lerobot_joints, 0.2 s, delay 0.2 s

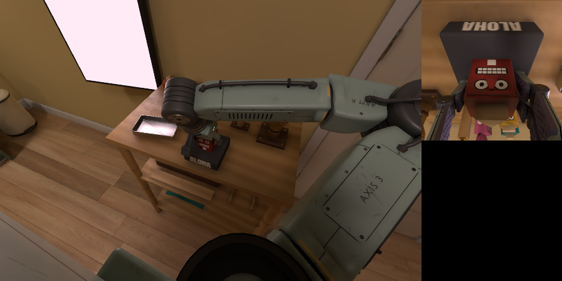R joints 33 109 -78 138 84 -91 106, 575 203 72, 47 1 -88, -3 100 0, 61. Torso joints 557. Base. Camera 227 32 504, 60 27 -75, 42 -91 0
{"j1.pos": 32.7, "j2.pos": 108.7, "j3.pos": -78.3, "j4.pos": 138.3, "j5.pos": 84.2, "j6.pos": -91.2, "j7.pos": 105.9, "grip.pos": 51, "t1.pos": 557.2, "forward.pos": 0.0, "left.pos": 0.0, "turn_left.pos": 0.0}

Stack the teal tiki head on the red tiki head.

{"j1.pos": 33.0, "j2.pos": 109.1, "j3.pos": -76.5, "j4.pos": 137.9, "j5.pos": 85.8, "j6.pos": -91.9, "j7.pos": 105.3, "grip.pos": 65, "t1.pos": 557.3, "forward.pos": 0.0, "left.pos": 0.0, "turn_left.pos": 0.0}
